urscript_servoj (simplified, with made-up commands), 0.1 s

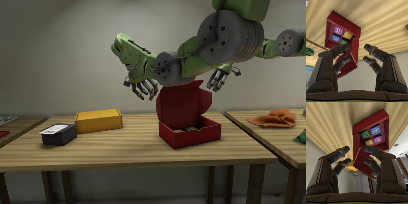R joints 8 2 79 20 65 -112 -121, 611 -149 243, 19 45 -88, -90 44 3, 34, tips 19 -25 147, 18 25 147, -18 25 147, -18 -25 147. L joints 17 12 44 56 81 -134 -104, 602 221 236, 19 -46 -86, 86 51 -8, 33, tips 19 25 147, 18 -24 147, -18 -24 147, -18 25 147. Torso joints 777. Base. Camera -207 503 402, 91 -34 -23, -36 -93 -3
right: servoj([0.1317, 0.0362, 1.3786, 0.3413, 1.1260, -1.9575, -2.1110])
right: rq_move(187)
right: set_thumb([0.019, -0.025, 0.147])
right: set_index([0.018, 0.025, 0.147])
right: set_middle([-0.018, 0.025, 0.147])
right: set_ring([-0.018, -0.025, 0.147])
left: servoj([0.2881, 0.2086, 0.7688, 0.9781, 1.4170, -2.3429, -1.8232])
left: rq_move(188)
left: set_thumb([0.019, 0.025, 0.147])
left: set_index([0.018, -0.024, 0.147])
left: set_middle([-0.018, -0.024, 0.147])
left: set_ring([-0.018, 0.025, 0.147])
set_torso([0.777])
set_base([0.000, 0.000, 0.0000])

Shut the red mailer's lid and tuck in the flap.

right: rq_move(188)
right: set_thumb([0.019, -0.025, 0.146])
left: servoj([0.2653, 0.3031, 0.7074, 0.9248, 1.4391, -2.3472, -1.9566])
left: rq_move(187)
left: set_index([0.018, -0.025, 0.147])
left: set_middle([-0.018, -0.025, 0.147])
set_base([0.000, 0.000, 0.0001])
